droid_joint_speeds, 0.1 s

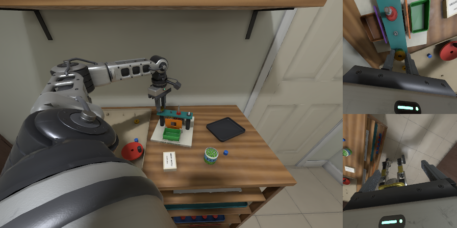R joints 138 45 -107 108 -53 97 -120, 361 -181 365, 0 0 -100, 0 -100 0, 110. L joints 49 87 -51 89 -92 88 -71, 371 530 133, 0 0 -100, -95 -30 0, 28. Torso joints 450. Base. Head 53 37. Camera 92 70 498, 48 64 -60, 80 -60 0

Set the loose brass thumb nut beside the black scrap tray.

[0.00, 0.00, 0.00, 0.00, 0.00, 0.00, 0.00, 0.00, -0.05, 0.00, 0.05, 0.00, 0.00, 0.00, 2.04, 1.00, 0.000, 0.000, 0.000, 0.00, 0.00, 0.00]
